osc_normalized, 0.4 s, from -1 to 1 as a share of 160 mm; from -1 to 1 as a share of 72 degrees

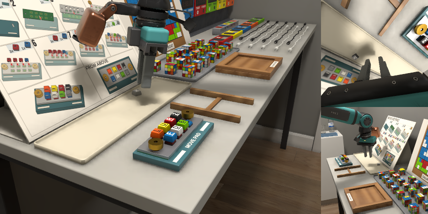R 590 453 63, 3 15 -99, -96 28 1, 24. Camera 20 819 293, 74 -54 -40, -59 -81 -1

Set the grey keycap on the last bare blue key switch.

[0.242, -0.047, -0.040, 0.027, 0.000, 0.144, 0.56]
